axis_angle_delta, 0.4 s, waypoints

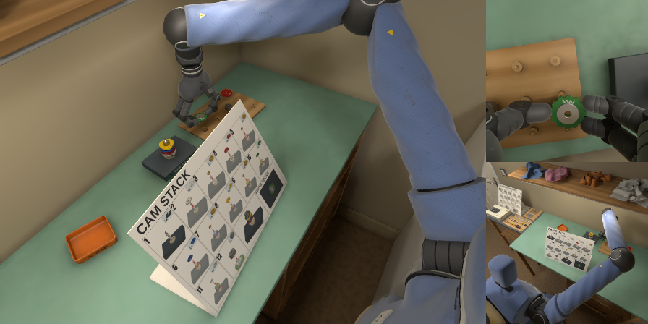R 877 -273 68, 0 0 -100, 16 99 0, 37, tips 0 -31 159, 15 28 160, -15 29 160. Base. Camera 245 228 738, 44 -49 -75, -77 -64 -3

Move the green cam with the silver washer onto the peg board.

position: 0.1 -1.0 -4.3; rotation: -0.06 0.03 -1.00 2.3; gripper: 2.2; thumb: 0.0 0.7 -0.3; index: 0.0 -0.5 -0.1; middle: 0.0 -0.5 -0.1
base: 0.0 0.0 0.0
